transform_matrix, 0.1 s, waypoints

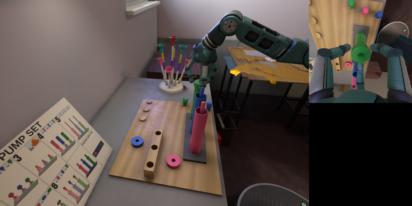R 591 57 224, 0 0 -100, -100 5 0, 57, tips 0 -37 153, 32 19 152, -32 18 153. Base. Camera 421 686 549, 44 -70 -56, -85 -53 -2
matrix: -0.055 -0.999 0.003 0.591 -0.999 0.055 -0.001 0.057 0.000 -0.003 -1.000 0.224; gripper: 0.057; thumb: 0.000 -0.037 0.153; index: 0.032 0.019 0.152; middle: -0.032 0.018 0.153
base: 0.000 0.000 0.000

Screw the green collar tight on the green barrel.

matrix: -0.079 -0.997 0.003 0.591 -0.997 0.079 -0.001 0.056 0.001 -0.003 -1.000 0.224; gripper: 0.056; thumb: 0.000 -0.035 0.153; index: 0.032 0.018 0.152; middle: -0.031 0.018 0.152
